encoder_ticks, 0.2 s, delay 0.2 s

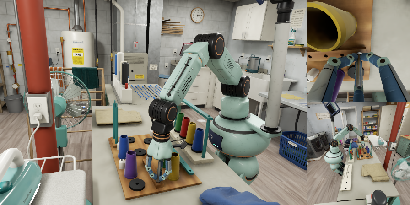R joints -32 45 81 -6 47 -26, 479 314 51, 0 0 -100, 48 88 0, 8, tips 0 -11 147, 11 6 147, -10 6 147. Torso joints 270. Base. Camera 683 919 525, -26 -92 -29, -97 25 5
1684,2565,2973,1980,2578,1756,8,0,-11,147,11,6,147,-10,6,147,270,0,0,2048

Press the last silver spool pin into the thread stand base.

1683,2556,2974,1981,2585,1756,0,0,-2,142,-1,-1,140,3,-1,139,270,0,0,2048
